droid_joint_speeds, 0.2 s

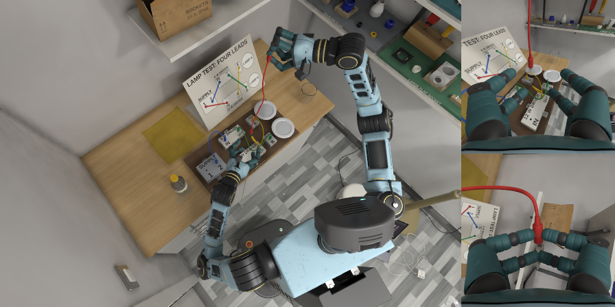R joints 101 24 -41 76 81 -72 -1, 589 -45 657, 63 71 -31, 14 29 95, 7, tips 19 -11 108, 19 12 109, -19 6 107, -19 -6 107. L joints 6 25 -13 141 47 -62 83, 456 52 299, 63 -72 -29, -75 -66 0, 66, tips 19 41 131, 19 -41 131, -19 -25 131, -19 25 131. Torso joints 824. Base. Camera 133 267 1260, 32 -14 -94, -40 -92 0

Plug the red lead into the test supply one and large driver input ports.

[0.00, 0.00, 0.00, 0.00, 0.00, 0.00, 0.00, 1.00, 0.000, 0.000, 0.000, 0.000, 0.000, 0.000, 0.000, 0.000, 0.000, 0.000, 0.000, 0.000, 0.05, -0.01, -0.01, -0.02, 0.00, -0.03, 0.02, 0.41, 0.000, 0.000, 0.000, 0.000, 0.000, 0.000, 0.000, 0.000, 0.000, 0.000, 0.000, 0.000, 0.000, 0.000, 0.000, 0.00]
